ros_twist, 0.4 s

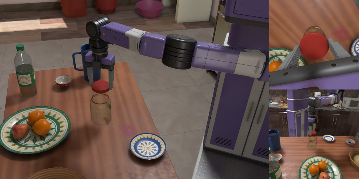R 353 -689 185, 0 0 -100, -8 100 0, 76. Camera 1371 -189 964, -77 -26 -58, -34 94 3

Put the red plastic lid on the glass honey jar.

twist: {linear: {x: 0.022, y: 0.002, z: -0.046}, angular: {x: 0.00, y: 0.00, z: 0.13}}
gripper: {position: 0.066}
